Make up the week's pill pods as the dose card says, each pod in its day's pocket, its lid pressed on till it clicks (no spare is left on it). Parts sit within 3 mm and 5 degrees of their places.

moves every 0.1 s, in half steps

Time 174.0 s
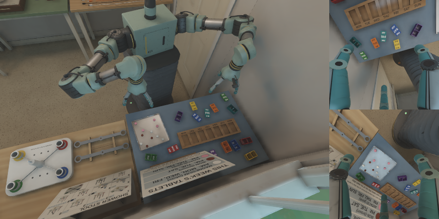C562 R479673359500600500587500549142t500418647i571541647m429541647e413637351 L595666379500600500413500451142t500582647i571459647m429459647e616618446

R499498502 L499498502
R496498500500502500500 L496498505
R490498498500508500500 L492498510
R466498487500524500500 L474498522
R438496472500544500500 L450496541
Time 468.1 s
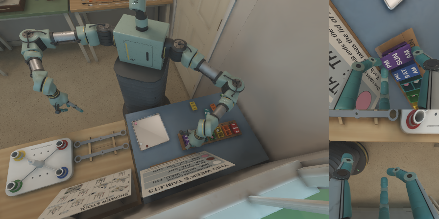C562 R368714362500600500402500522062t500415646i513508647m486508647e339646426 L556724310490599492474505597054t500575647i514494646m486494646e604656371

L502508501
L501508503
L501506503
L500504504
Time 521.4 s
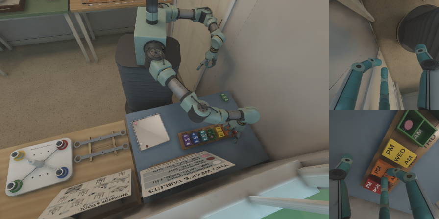C562 R624725335500600500474500597062t500416646i513509648m486510648e553658333 L601715464500600500411500453061t500585646i513492646m486493646e587657533

R497472501
Ri501498499m501497499
hold
hold
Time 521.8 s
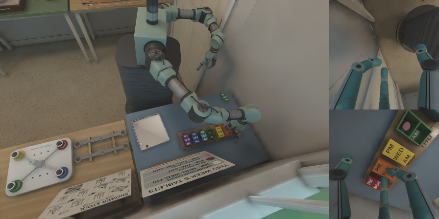C562 R624722335500600500474500597061t500416646i513507647m487508647e553656332 L601714465500600500412500453061t500585646i513492646m486493646e587657533

hold
hold
R499496508
R499496519
R502496546500498500500
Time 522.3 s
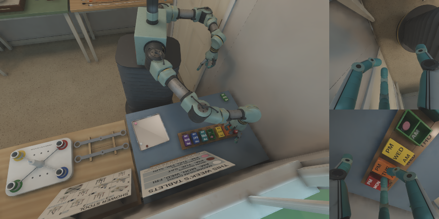C562 R624722336500600500474500597061t500416646i514507647m487508647e553656333 L601715464500600500411500453061t500585646i513492646m486493646e587657533

R506496575500496500500
R509496612500492500500
R512496642500492500500
R515496662500490500500
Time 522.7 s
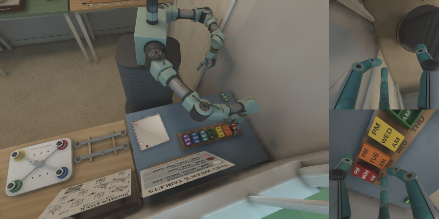C562 R625722350500600500471500596061t500416646i514507647m487508647e556657335 L601715465500600500411500453061t500585646i513492646m486493646e587657533

R516496671500490500500
R515496675500490500500
R515496675500490500500
R515496675500490500500
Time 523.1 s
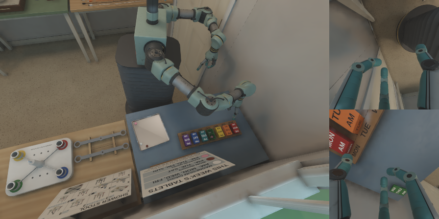C562 R628722378500600500466500594061t500416646i514507647m487508647e565658344 L601715465500600500411500453061t500585646i513492646m486493646e587657533

R515498673500490500500
R514502666500490500500
R513510651500490500500
R510520619
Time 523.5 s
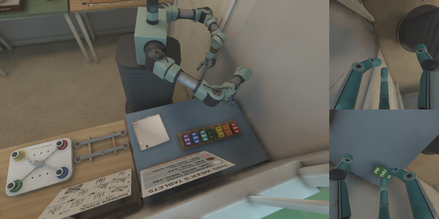C562 R631722404500600500461500592061t500416646i514507647m487508647e576659359 L601715465500600500411500453061t500585646i513492646m486493646e587657533

R506528586
R502528550501498498500
R499522525
hold
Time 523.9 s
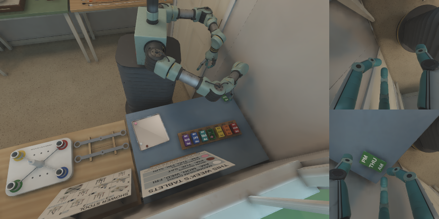C562 R631727415500600500459500591061t500416646i514507647m487508647e579663367 L601715465500600500411500453061t500585646i513492646m486493646e587657533

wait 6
R496498499
hold
hold
hold
R497504501
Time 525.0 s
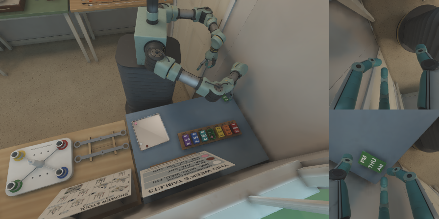C562 R631728415500600500459500591061t500416646i514507647m487508647e579663367 L601715465500600500411500453061t500585646i513492646m486493646e587657533

R497514501499498502500
R498526499
R498532499
R497532501
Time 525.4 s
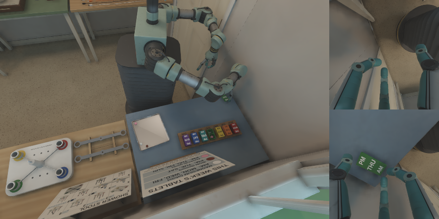C562 R631731415500600500459500591061t500416646i514507647m487508647e579665368 L601715465500600500411500453061t500585646i513492646m486493646e587657533

R497526501
R497516501
hold
hold
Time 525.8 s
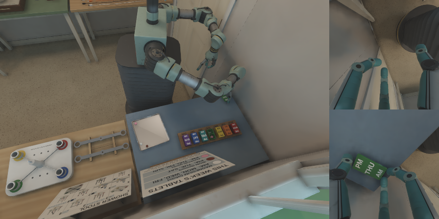C562 R631735415499600500458500591061t500416646i514507647m487508647e579667368 L601715465500600500411500453061t500585646i513492646m486493646e587657533

hold
hold
Rt500513501
hold
Rt500514501
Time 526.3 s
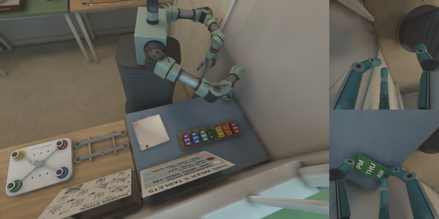C562 R631735415500600500458500591056t500424646i514508647m487508647e579668368 L601715465500600500411500453061t500585646i513492646m486493646e587657533

Rt500517499
Rt500520499i499499499
R497498501t500522498i498496498m499496498
Rt500520501i498492497m499491497
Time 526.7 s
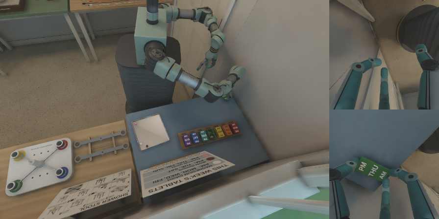C562 R631735415500600500459500591055t500433644i513514647m486514647e579668368 L601715465500600500411500453061t500585646i513492646m486493646e587657533

Rt500517504i498486496m500486496
Rt500514507i498480495m501481495
hold
hold
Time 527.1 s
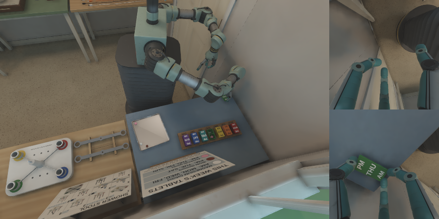C562 R631735415500600500459500591054t500427647i512508646m485507646e579668368 L601715465500600500411500453061t500585646i513492646m486493646e587657533

hold
hold
R498490499
R496478499
R493452491501500498500
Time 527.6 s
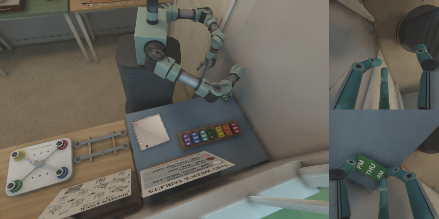C562 R631734415500600500459500591054t500426647i512507646m485507646e579667368 L601715465500600500411500453061t500585646i513492646m486493646e587657533

R485430477501502498500
R471424448503504497500
R455432416503506497500
R439456385504508495500
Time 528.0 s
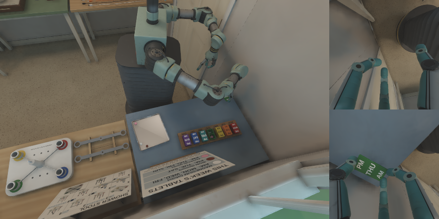C562 R628724408501600501460500592054t500426647i512507646m485506646e576661359 L601715465500600500411500453061t500585646i513492646m486493646e587657533

R428474363504510495500
R420490350506510496500
R416496344506510496500
R417496342506510496500
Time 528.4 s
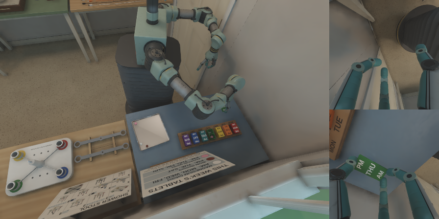C562 R615721382505600504466498594054t500426647i512507646m485506646e559660339 L601715464500600500411500453061t500585646i513492646m486493646e587657533

R416496344504512495500
R416496344504512495500
R418496345504512495500
R420498352506510496500
